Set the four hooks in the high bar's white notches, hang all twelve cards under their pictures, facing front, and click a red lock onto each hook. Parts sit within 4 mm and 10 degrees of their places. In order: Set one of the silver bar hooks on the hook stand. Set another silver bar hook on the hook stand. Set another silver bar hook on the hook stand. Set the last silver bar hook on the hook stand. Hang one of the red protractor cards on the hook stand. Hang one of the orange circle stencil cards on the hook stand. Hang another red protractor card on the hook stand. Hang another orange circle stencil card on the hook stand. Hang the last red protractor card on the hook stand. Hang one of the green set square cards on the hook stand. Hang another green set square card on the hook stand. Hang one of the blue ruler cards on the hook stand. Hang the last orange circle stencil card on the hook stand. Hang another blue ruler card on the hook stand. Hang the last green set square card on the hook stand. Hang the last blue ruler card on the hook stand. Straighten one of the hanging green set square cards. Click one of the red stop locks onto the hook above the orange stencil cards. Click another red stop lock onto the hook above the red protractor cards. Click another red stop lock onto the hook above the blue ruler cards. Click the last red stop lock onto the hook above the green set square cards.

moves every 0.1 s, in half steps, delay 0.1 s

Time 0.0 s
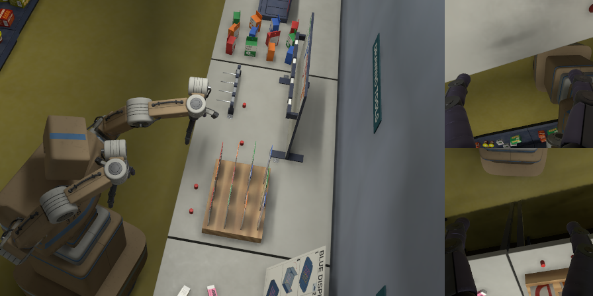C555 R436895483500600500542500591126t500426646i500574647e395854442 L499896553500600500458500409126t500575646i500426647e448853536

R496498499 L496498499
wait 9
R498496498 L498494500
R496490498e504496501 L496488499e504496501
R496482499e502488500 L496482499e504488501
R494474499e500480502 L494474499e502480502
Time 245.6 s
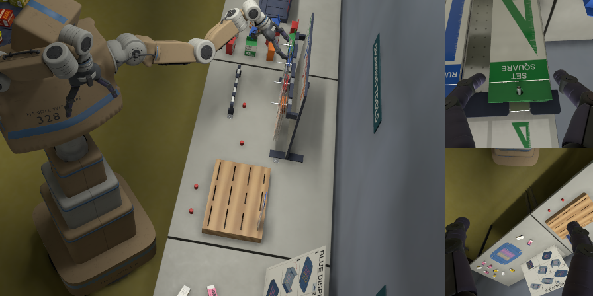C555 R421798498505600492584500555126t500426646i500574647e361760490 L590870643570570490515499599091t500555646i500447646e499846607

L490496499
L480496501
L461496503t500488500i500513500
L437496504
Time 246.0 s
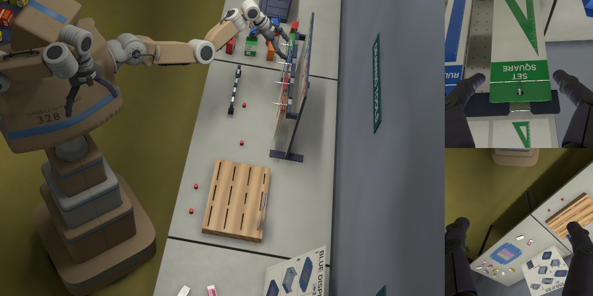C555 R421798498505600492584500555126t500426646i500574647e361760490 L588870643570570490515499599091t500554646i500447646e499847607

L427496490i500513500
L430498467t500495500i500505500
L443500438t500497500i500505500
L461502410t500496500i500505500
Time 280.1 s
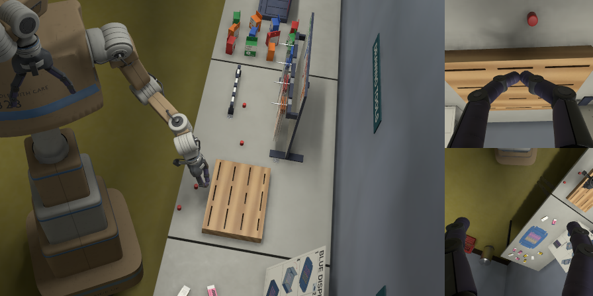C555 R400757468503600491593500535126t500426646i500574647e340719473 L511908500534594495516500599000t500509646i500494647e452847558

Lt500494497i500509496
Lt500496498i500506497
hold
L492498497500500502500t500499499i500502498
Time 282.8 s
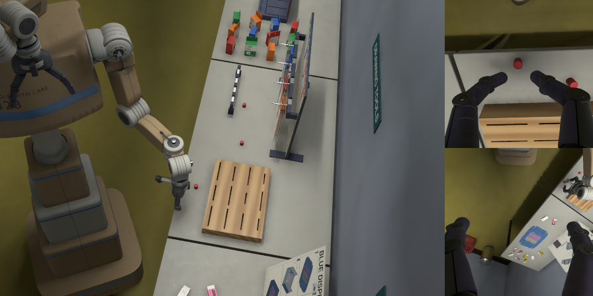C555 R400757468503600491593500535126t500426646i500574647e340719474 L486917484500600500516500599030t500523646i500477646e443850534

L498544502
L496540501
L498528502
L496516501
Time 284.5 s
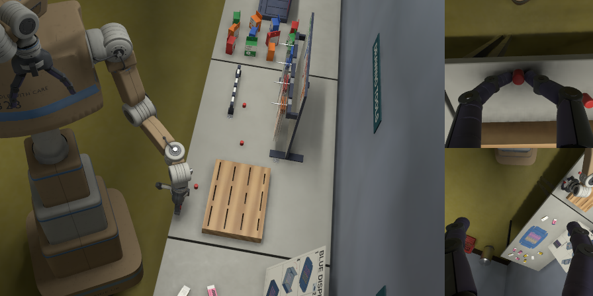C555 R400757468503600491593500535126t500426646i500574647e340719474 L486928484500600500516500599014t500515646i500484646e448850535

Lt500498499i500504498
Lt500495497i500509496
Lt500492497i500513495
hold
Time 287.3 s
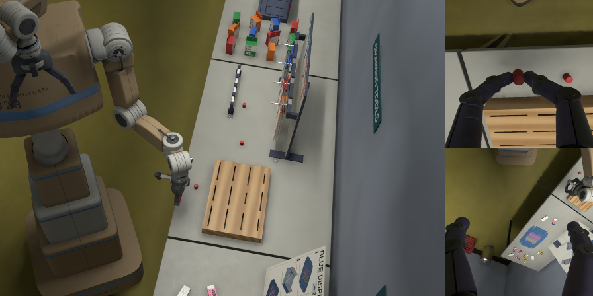C555 R400757468503600491593500536126t500426646i500574647e340719474 L486910484500600500516500599011t500514646i500486646e441850532

B482509502
B489506501
hold
hold
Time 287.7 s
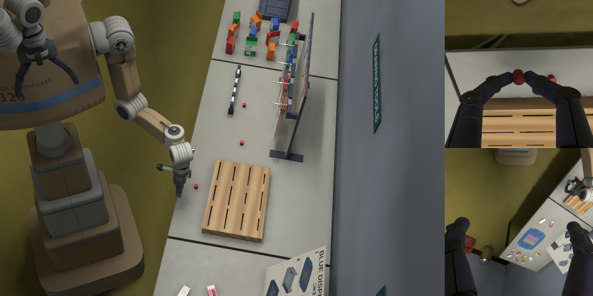C555 R401756478503600491593500536126t500426646i500574647e341719481 L487910493499600499515501599011t500514646i500486646e441850540

hold
hold
hold
hold
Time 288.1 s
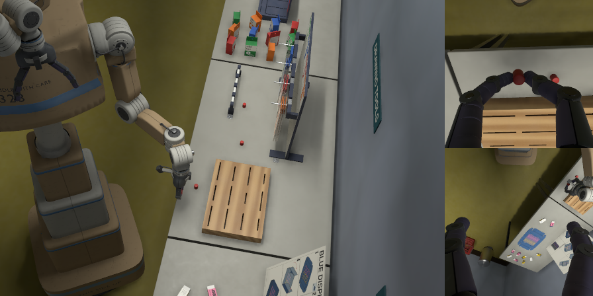C555 R401757474503600492593500536126t500426646i500574647e341719480 L487911490500600500515500599011t500514646i500486646e442850539

hold
hold
hold
R496498501 L507490511499500494500
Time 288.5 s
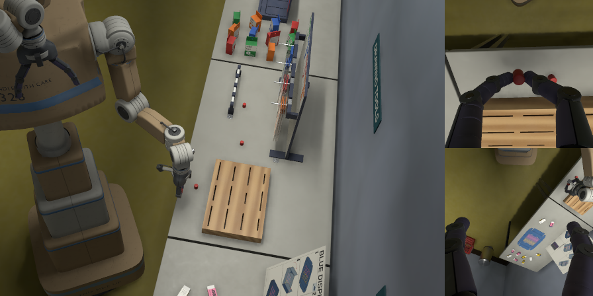C555 R401757476503600491593500536126t500426646i500574647e342719481 L487910491500600500515500599011t500514646i500486646e441850540

L516482528498500486500t500492496i500510497
L534472549495500473500
L547464561494500465500
L552460567495500461500
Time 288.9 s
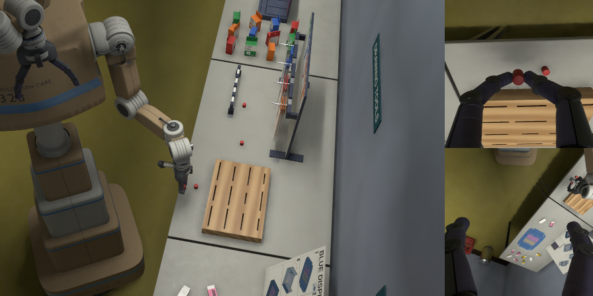C555 R401757475503600491593500536126t500426646i500574647e342719481 L491908496509600498515500599011t500513645i500485646e441851546

L553458569493500459500
L555458570493500459500
L556458568493500461500
L552460563493500461500
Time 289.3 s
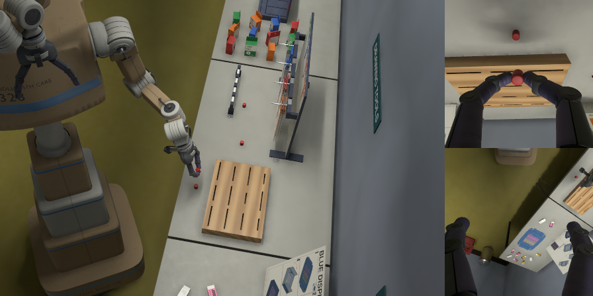C555 R401757476503600491593500536126t500426646i500574647e342719481 L504899510537593494515500599011t500512645i500485646e447847570

L549462561493502463500t500494498i500512495e664354606
L541468554494502467500e659348547
L535472545496502471500
L535472543495500473500e611398452
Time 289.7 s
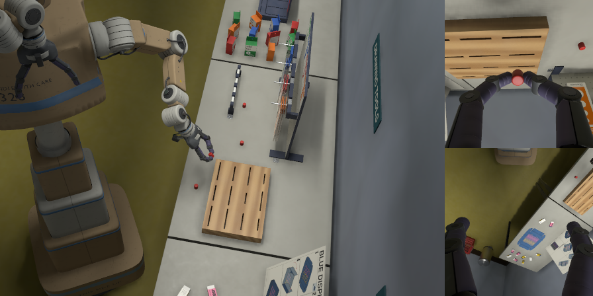C555 R401757476503600491593500536126t500426646i500574647e342719481 L514893522559580490516501599011t500513645i500485646e477821591

L538470547495498473500e563448450
L541468554496498471500
L543466558496498467500
L546466562495500463500e469532524
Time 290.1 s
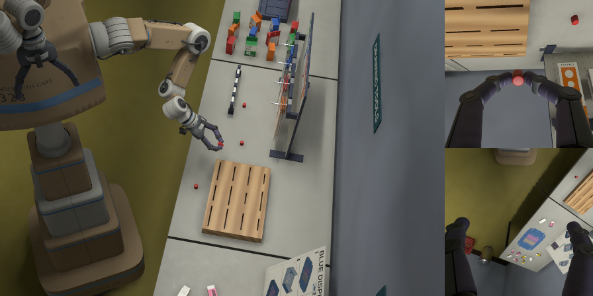C555 R401757475503600491593500536126t500426646i500574647e341719481 L523887531573568488516501599011t500513645i500486646e493807582

L552464565495498459500e456532543
L555462570495498457500e449524552
L557460572494498457500e449520550
L557460572494498457500e450520544
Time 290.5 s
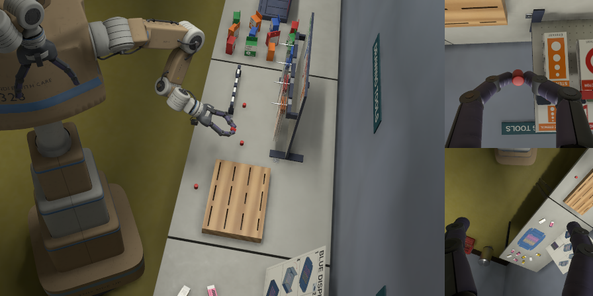C555 R401757476503600491593500536126t500426646i500574647e341719481 L534879544588546485516500599011t500513645i500486646e486811589

L557462570494498457500e447526537
L555462570494500457500e442532531
L553464569493500459500e441538523
L541470558496498469500e450536512
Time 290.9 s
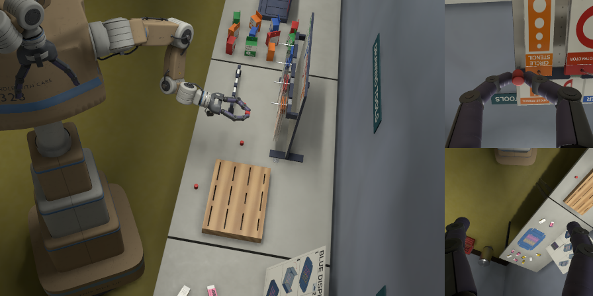C555 R401757475503600491593500536126t500426646i500574647e341719480 L547871557597517484517500599011t500513645i500486646e476816597

L527480542497498479500e463530503
L513488524498498488500
L502494512
hold
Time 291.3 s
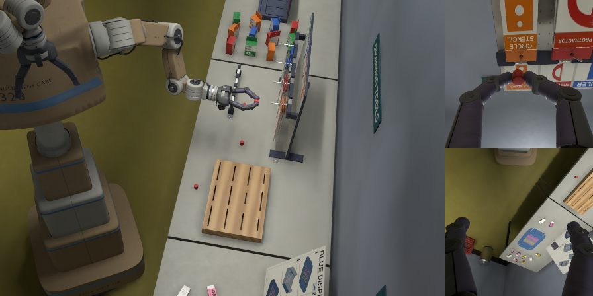C555 R401757476503600491593500536126t500426646i500574647e341719480 L554866566599500484516500599011t500513645i500486646e469821599

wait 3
L498496502
hold
L498496502
hold
hold
L504496501
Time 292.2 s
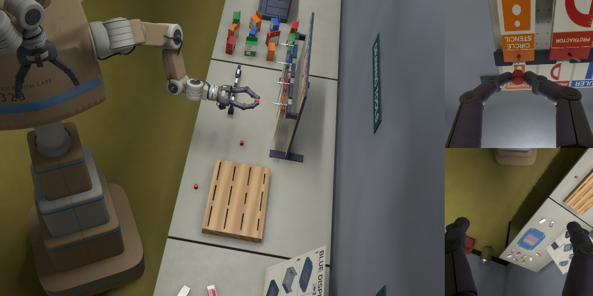C555 R401757475503600491593500536126t500426646i500574647e341719480 L554866566599500484516500599011t500513645i500486646e469821599

L512498500500500498500e495510493
L522498499e493516491
L527498497499498496500
L529496496
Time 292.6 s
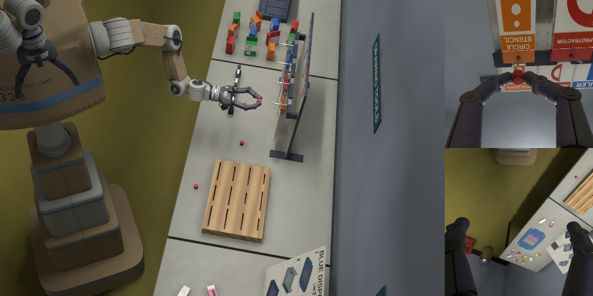C555 R401757475503600491593500536126t500426646i500574647e341719480 L557867566599499484516500599011t500513645i500486646e468823598

L529496496
L525496497
L518496498
L510496499
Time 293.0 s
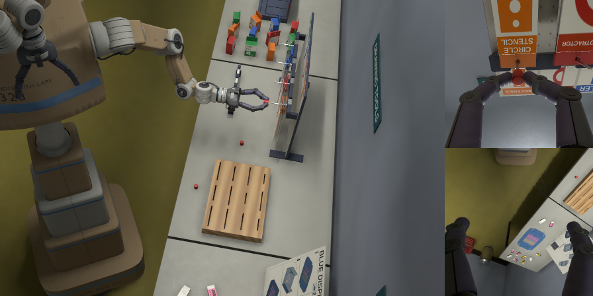C555 R401757475503600491593500536126t500426646i500574647e341719480 L563867565599497485515500599011t500513645i500486646e469825594

L504496501
hold
hold
hold
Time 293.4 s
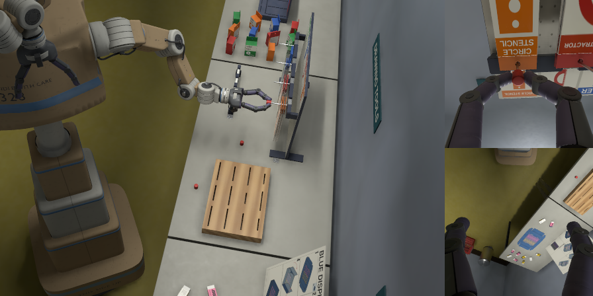C555 R401757475503600491593500536126t500426646i500574647e341719480 L565867565599498485515500599011t500513645i500486646e470825594

L500496500t500488495i500519491
L502496500t500482491i500528485
L504496501t500481491i500529485
L504496501t500486494i500522490
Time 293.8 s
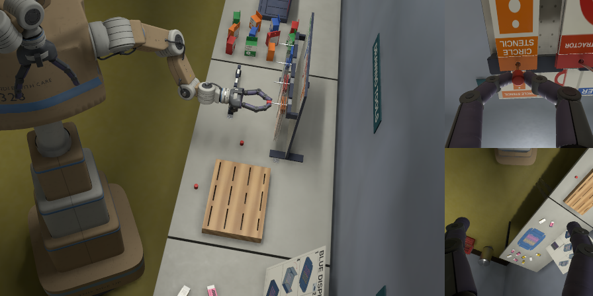C555 R401757475503600491593500536126t500426646i500574647e341719480 L566867565599498485515500599009t500512645i500486645e471825593

Lt500496498i500508497
Lt500502500i500499500
Lt500504500i500497500
hold
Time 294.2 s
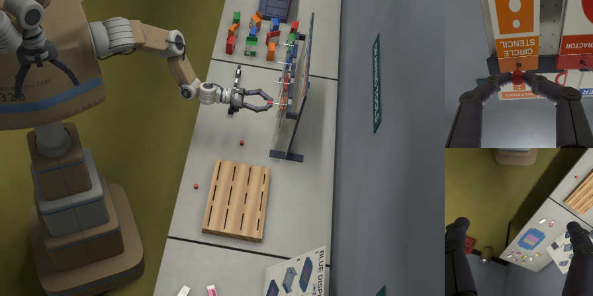C555 R401757475503600491593500536126t500426646i500574647e341719480 L567867565599498485515500599011t500513645i500485646e471825593

hold
L494494501i500499500
L486494502
L475496505t500502500
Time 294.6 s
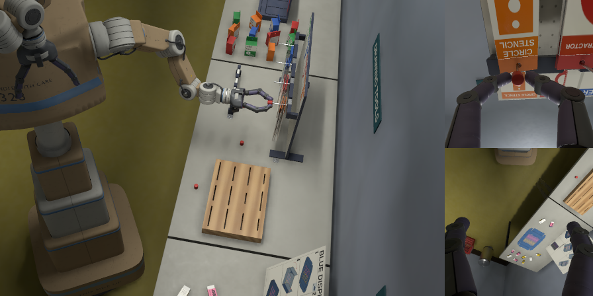C555 R401757475503600491593500536126t500426646i500574647e341719480 L566867565599498485515500599016t500516645i500483646e471825593

L469496506t500503501
L471496504i500499501
Lt500502501
L492496501
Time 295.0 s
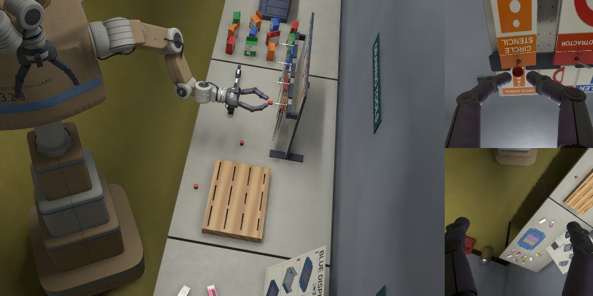C555 R401757475503600491593500536126t500426646i500574647e341719480 L562867565599498485515500599019t500518645i500482646e469824595

Li500499500
Lt500495500i500505500
hold
Li500505500
